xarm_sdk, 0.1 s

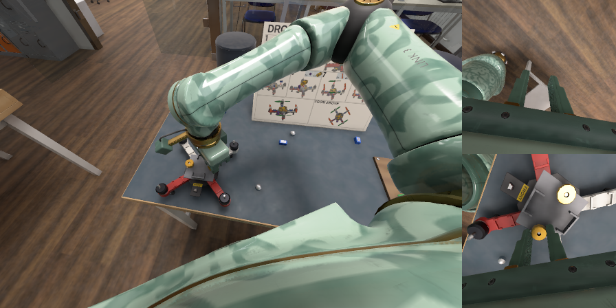R 368 -44 66, 0 0 -100, 96 28 0, 24. L 438 519 121, 0 0 -100, 100 3 0, 31. Base. Head -20 57. Camera 157 -23 439, 51 -19 -84, -34 -94 0
right.set_servo_cartesian([367.7, -43.8, 65.6, -179.8, 0.0, 106.1])
right.set_gripper_position(182)
left.set_servo_cartesian([437.6, 519.4, 121.1, 179.8, 0.0, 91.8])
left.set_gripper_position(240)
base.move(0.0, 0.0, 0.0)
head.move(-20.0, 57.2)

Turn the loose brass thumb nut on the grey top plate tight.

right.set_servo_cartesian([367.0, -44.2, 65.1, -179.7, 0.3, 83.9])
right.set_gripper_position(137)
left.set_servo_cartesian([437.3, 519.3, 121.4, 179.8, 0.0, 91.8])
base.move(0.0, 0.1, 0.0)
